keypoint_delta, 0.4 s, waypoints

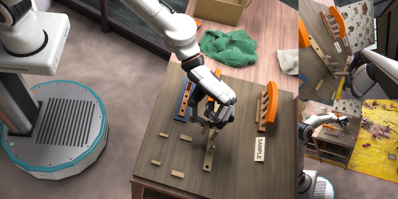R 210 698 346, -12 78 -61, 95 -9 -29, 0, tips 24 50 154, 26 79 156, 9 62 93, -14 58 83, -30 58 75. Base. Camera 838, 4 84 53, 100 -5 0

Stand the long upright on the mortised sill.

R481505602498500502498500501t501507497i501493497m500501497r499502497l500501498 B500500500
